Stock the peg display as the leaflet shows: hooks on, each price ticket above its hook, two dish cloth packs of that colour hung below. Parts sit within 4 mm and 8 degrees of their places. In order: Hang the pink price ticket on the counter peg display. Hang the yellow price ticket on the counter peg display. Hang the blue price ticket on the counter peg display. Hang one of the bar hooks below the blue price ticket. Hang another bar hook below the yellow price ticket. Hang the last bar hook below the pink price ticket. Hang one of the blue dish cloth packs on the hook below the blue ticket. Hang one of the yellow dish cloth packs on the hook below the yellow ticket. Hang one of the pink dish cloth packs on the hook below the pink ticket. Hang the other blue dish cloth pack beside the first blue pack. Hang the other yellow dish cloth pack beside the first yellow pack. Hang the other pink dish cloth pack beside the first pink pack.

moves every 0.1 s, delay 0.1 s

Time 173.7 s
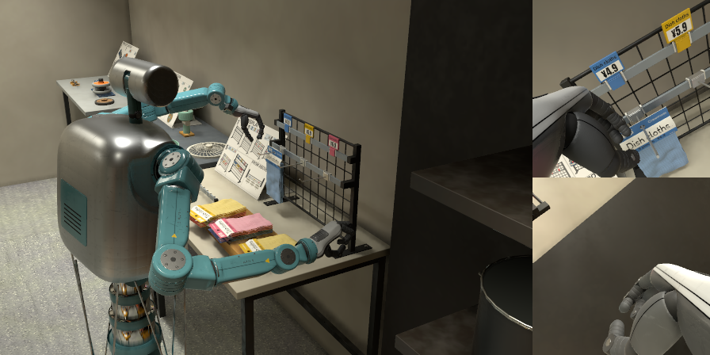C522 R556689591571557541550418528006t518532607i518562608m506543574e445675536 L491672776524596485415513449020t515470624i521436625m504435625e387644769

B499496500
B497484500
B495468499
B493456499
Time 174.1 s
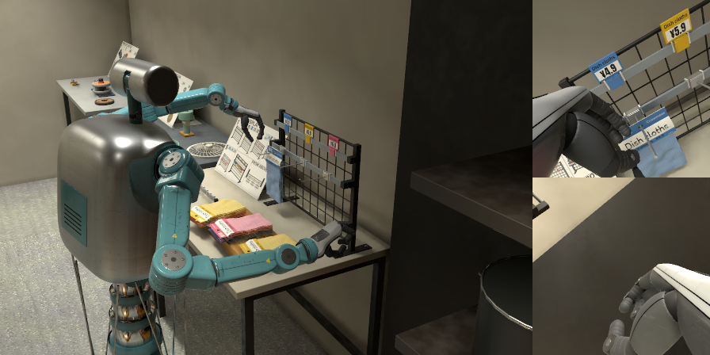C522 R557688589571557541550418528006t518532607i518562608m506543574e447675533 L492672774524596484415513449020t515470624i521436625m504435625e389644767

B491450499
B491451499
B493458499
B495472500
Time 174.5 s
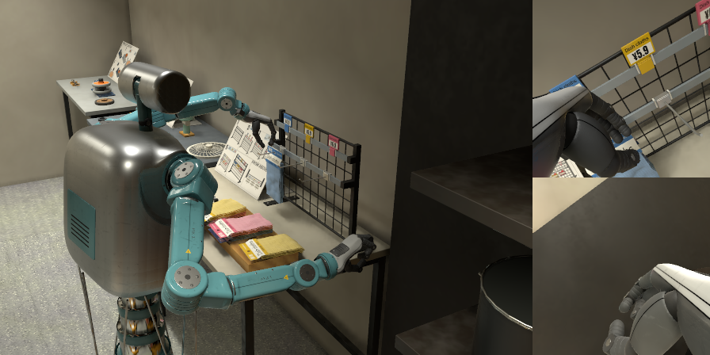C522 R568689569571557541550418528006t518532607i518562608m506543574e457675515 L503672754524596485415513449020t515470624i521436625m504435625e400644749

B498488500
hold
hold
hold
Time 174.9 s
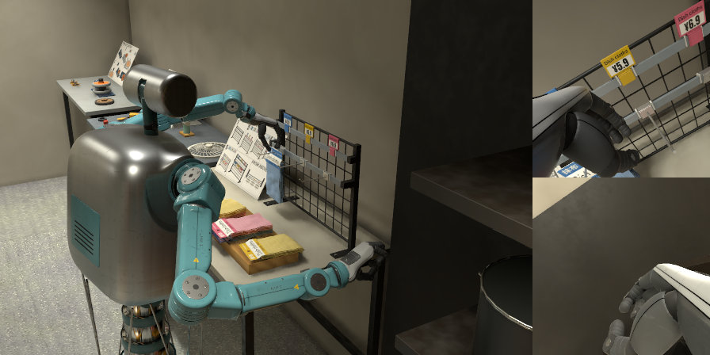C522 R572689562571557541550418528006t518532607i518562608m506543574e461675508 L507672748524596485415513449020t515470624i521436625m504435625e404644742

hold
hold
hold
hold
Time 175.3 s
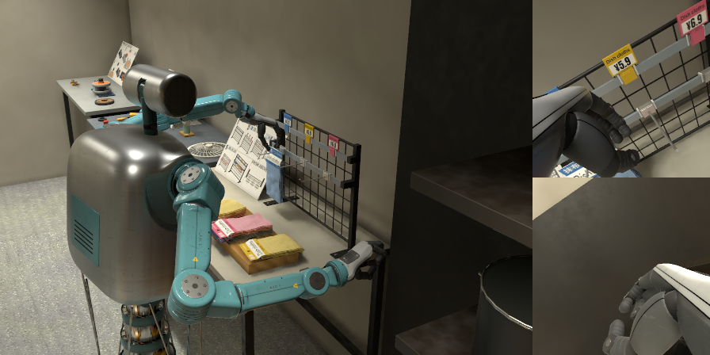C522 R572689563571557540550418528006t518532607i518562608m506543574e461675509 L507672748524596485415513449020t515470624i521436625m504435625e404644742

hold
L491509482501502494500
L481519465502504489500
L475524456501506486500
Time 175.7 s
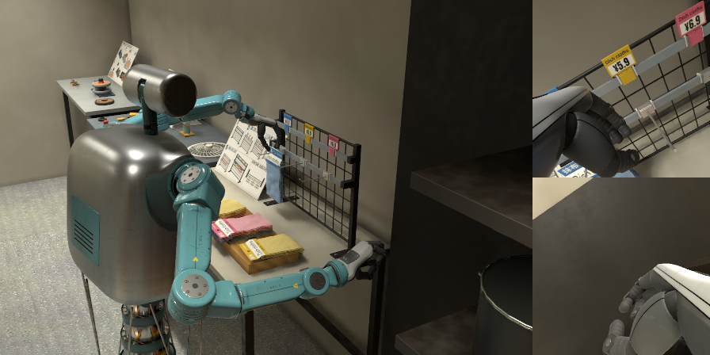C522 R572689563571557540550418528006t518532607i518562608m506543574e461675508 L506673746526595485415516450020t515470624i521436625m504435625e401646743

L477523455501506486500
L480524454501506487500
L481525454501506487500
L483527455501506487500
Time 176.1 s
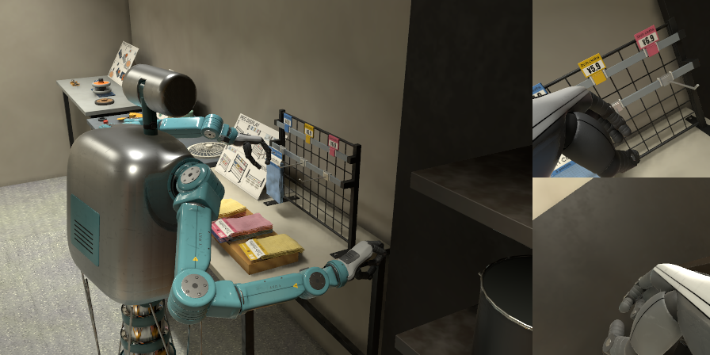C522 R572689563571557541550418528006t518532607i518562608m506543574e461675508 L497683727543589485416534457020t515470624i521436625m504435625e386656743

L485528456501505487500
L488530456501505487500e486538484
L492531457502505488500
L496533458502505489500
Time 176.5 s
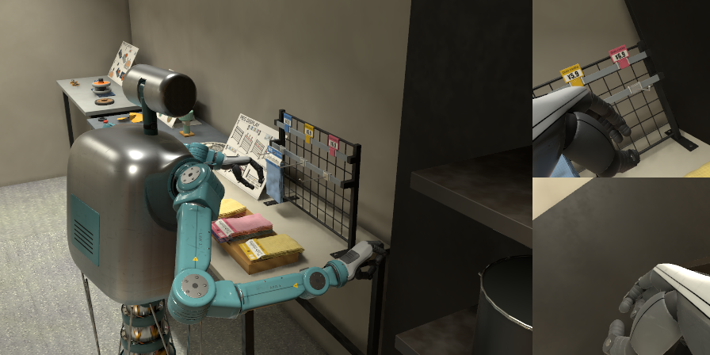C522 R572689563571557541550418528006t518532607i518562608m506543574e461675508 L492694708558579483421550464020t515470624i521436625m504435625e378671738

L500535459501504489500
L506537462501503491500
L512538466501503492500
L517537475501502494500e509536464
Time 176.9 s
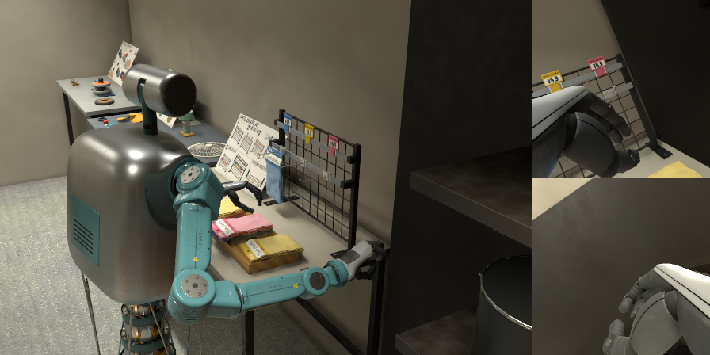C522 R572689563571557540550418528006t518532607i518562608m506543574e461675508 L492708690568570480428562470020t515470624i521436625m504435625e376691725

L519536484501501496500
L519532496
L516527504
L510516505
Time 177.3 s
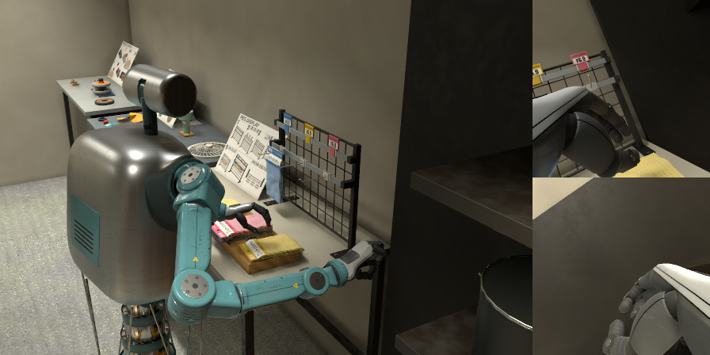C522 R572689563571557540550418528006t518532607i518562608m506543574e461675508 L500723683572566479431567472020t515470624i521436625m504435625e380704711

hold
hold
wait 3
L500499501
hold
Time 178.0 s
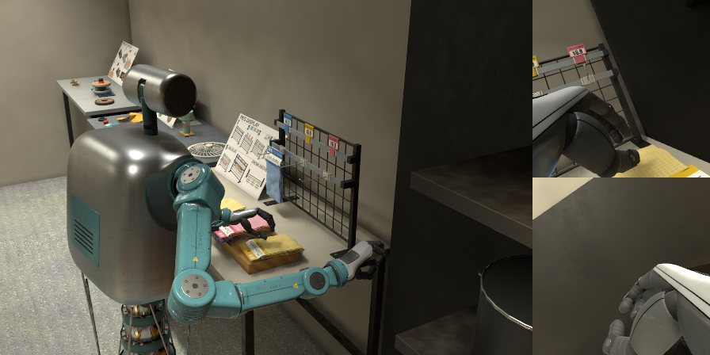C522 R572689563571557540550418528006t518532607i518562608m506543574e461675508 L502727684572566479431567472020t515470624i521436625m504435625e382706708

L500500501
hold
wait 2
L501509499500501499500
L501518499
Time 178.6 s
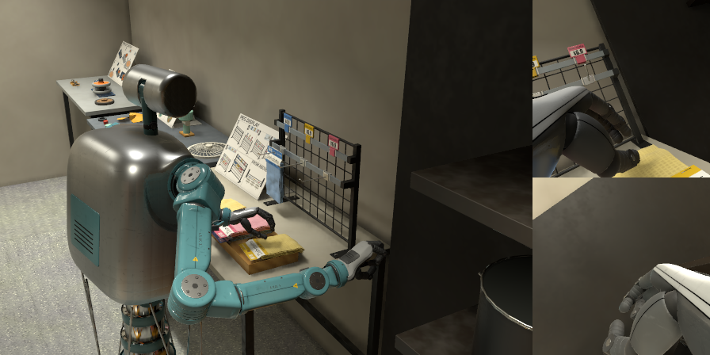C522 R572689563571557540550418528006t518532607i518562608m506543574e461675508 L502727685572566479431567472020t515470624i521436625m504435625e382706708

L500519499500500499500
L499513499
L494507497
L489503495
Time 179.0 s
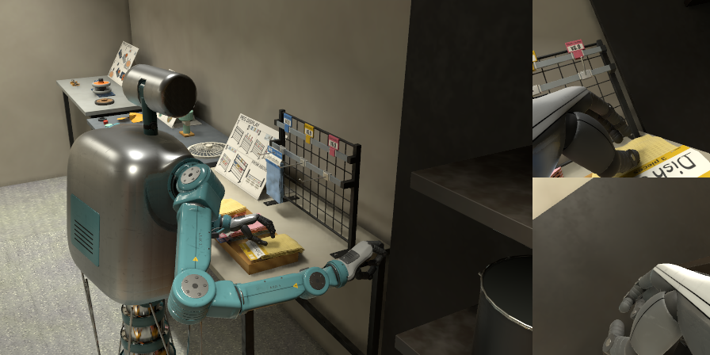C522 R572689563571557540550418528006t518532607i518562608m506543574e461675508 L502734684573565479432568473020t515470624i521436625m504435625e380710700

L486501493t500502501
L485500493
L486501493
L487500493t499504501e488498499
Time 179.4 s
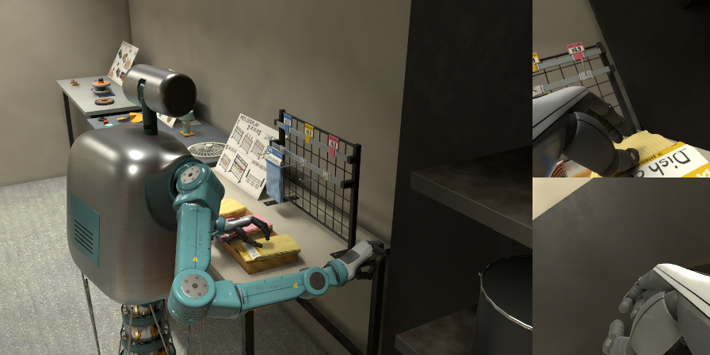C522 R572689563571557541550418528006t518532607i518562608m506543574e461675508 L497734682573565479432568473019t515469624i521436625m504435625e375711697

L489495494e491496506
L489490494t499505501
L482489490501500495500t500503500
L474491484503500491500t500499500
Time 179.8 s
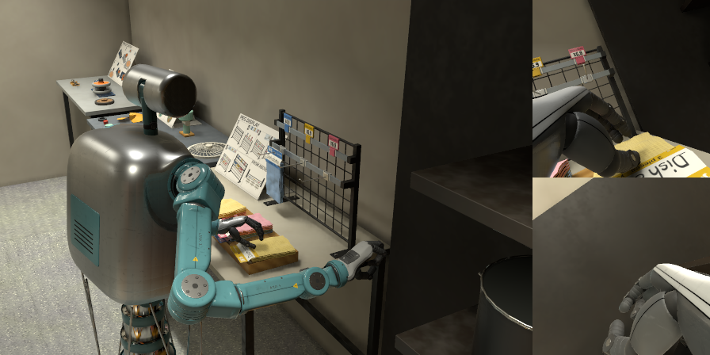C522 R572689563571557540550418528006t518532607i518562608m506543574e461675508 L492732679573565479432568473022t515472625i521436625m504435625e371709699

L466498482504500490500e465510389
L460504485505500489500e476497380
L456510490506500488500e483486409
L457512500506499486500e487486455
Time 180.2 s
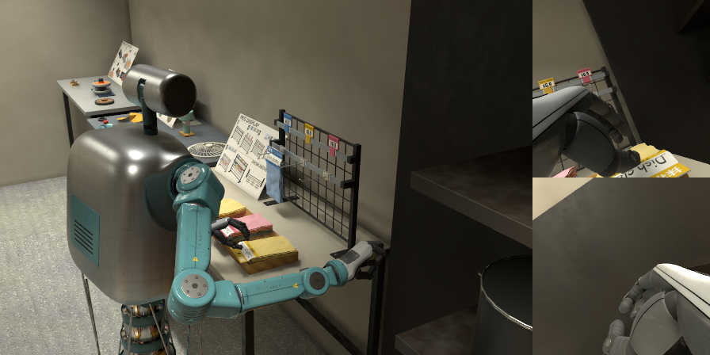C522 R572689563571557541550418528006t518532607i518562608m506543574e461675508 L479730672581556482442578477021t515472625i521436625m504435625e358712662

L463516509505499487500e490494490
L482522513503499491500e501503511
L500525512502500495500e511509519
L506516507e511507514
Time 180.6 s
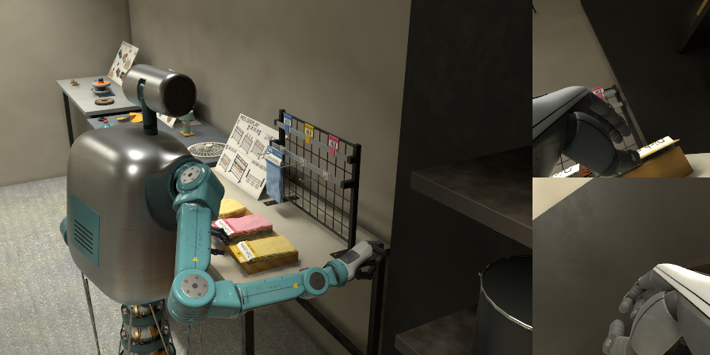C522 R572689563571557540550418528006t518532607i518562608m506543574e461675508 L465737674589542486456588482021t515471625i521436625m504435625e354709652

L503506503e504503506
Le500501501
hold
hold
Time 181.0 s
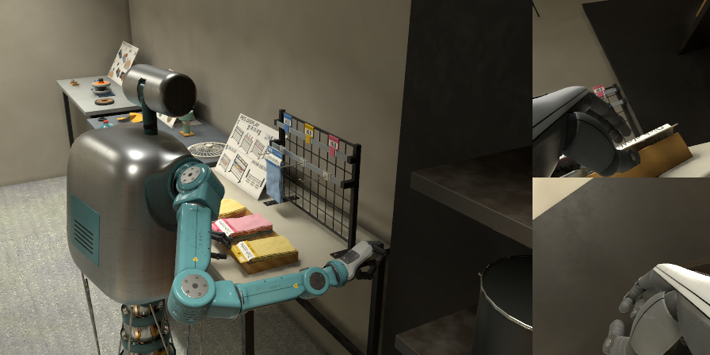C522 R572689563571557540550418528006t518532607i518562608m506543574e461675508 L466741676590541486457589483021t515471625i521436625m504435625e357711656

hold
L504500502
L509500505e504503512
L511500507499501501500
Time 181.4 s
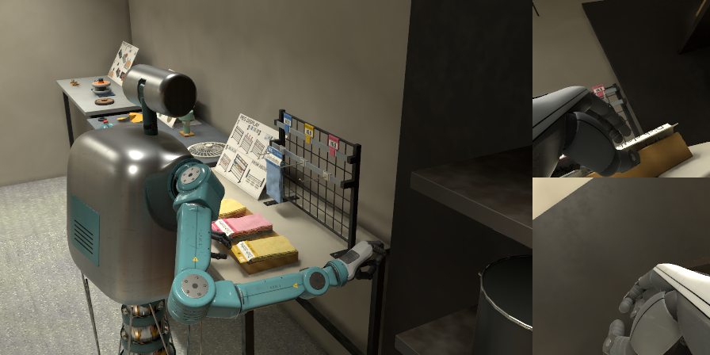C522 R572689563571557540550418528006t518532607i518562608m506543574e461675508 L467741677590541486457589483021t515471625i521436625m504435625e357711656

L510500507
L510499505e505503513
L510499504
L508500503
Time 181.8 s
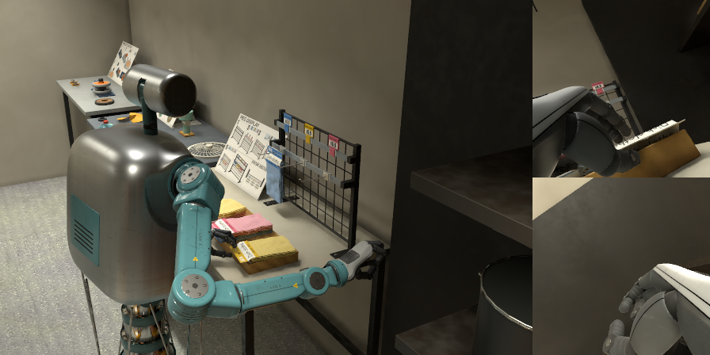C522 R572689563571557540550418528006t518532607i518562608m506543574e461675508 L472740679590541485456588483021t515471625i521436625m504435625e359712662

L505499502e502502508
L502494501e497500508
L501489501e495498505
L500491500e496499501
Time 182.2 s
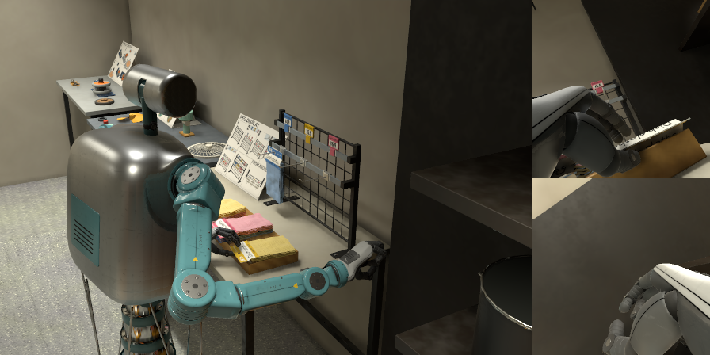C522 R572689563571557540550418528006t518532607i518562608m506543574e461675508 L474739680590542485456588483021t515471625i521436625m504435625e360713665

Le498500500
hold
L500500500t500496500i501502500m500503500
Lt500494500i501505500m500505500
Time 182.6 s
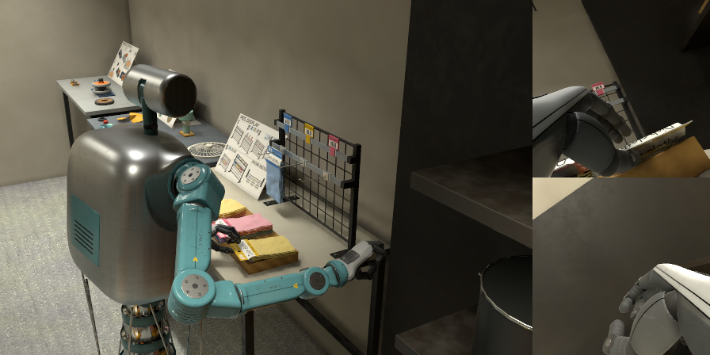C522 R572689563571557540550418528006t518532607i518562608m506543574e461675508 L474737680590542485456588483021t515471625i521436625m504435625e359713666

Lt500494500m500505500
Lt500494500i500505500m500505500
Lt500494500i500505500m500505500
Lt500494500i500505500m500505500
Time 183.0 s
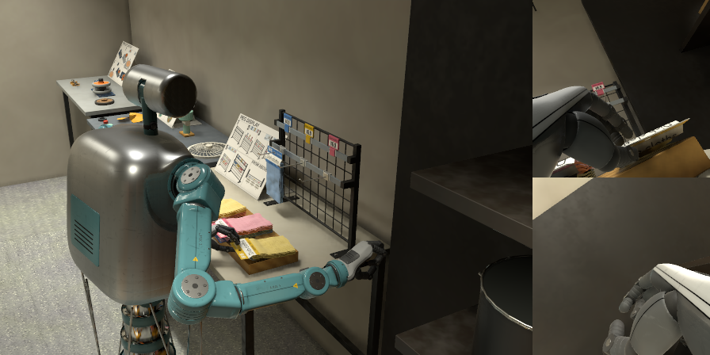C522 R572689563571557540550418528006t518532607i518562608m506543574e461675508 L474737680590542485456588483010t515466625i522440625m504440626e359713666

Lt500499499i500505500m500506500
Lt500500499i500505500m500501499
Lt500495499i500502500m500501499
Lt501487497i499504498m500502499
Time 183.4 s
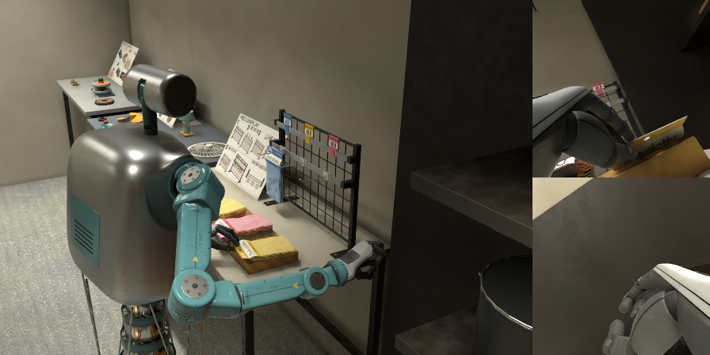C522 R572689563571557540550418528006t518532607i518562608m506543574e461675508 L474737680590542485456588483003t515463625i522446626m504445626e359713666

Lt502481494i499507496m500505498
Lt502480493i499511495m500507497
L500500500t502482493i499512495m500508496
hold
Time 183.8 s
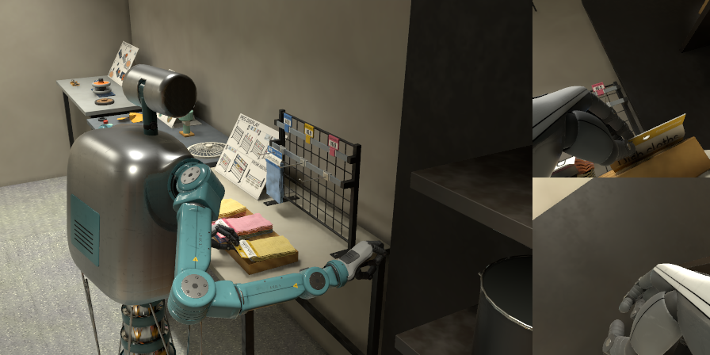C522 R572689563571557540550418528006t518532607i518562608m506543574e461675508 L474737680590541485456588483000t515459624i521446625m504444626e359712666

Lm500509496
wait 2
L506486503497501508500
L513471505494501515500
L518459506493500517500
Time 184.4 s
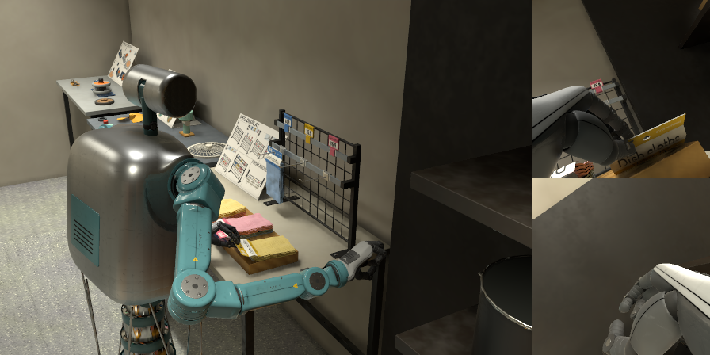C522 R572689563571557541550418528006t518532607i518562608m506543574e461675508 L476733681586547483450584481000t514459624i521447625m503445625e357712668

L519453507493500516500
L520450509494500516500
L522450510494499516500
L525452511494499516500
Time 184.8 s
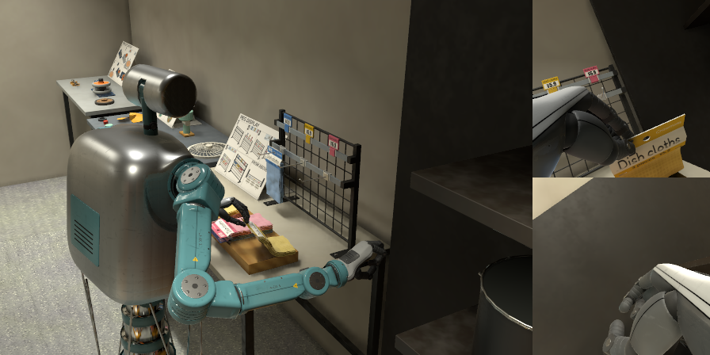C522 R572689563571557540550418528006t518532607i518562608m506543574e461675508 L484714684573564478432568474000t515459624i521446625m503446625e360705702

L528454511494500517500
L532457513494501517500
L534460514494501518500
L534463517493500518500
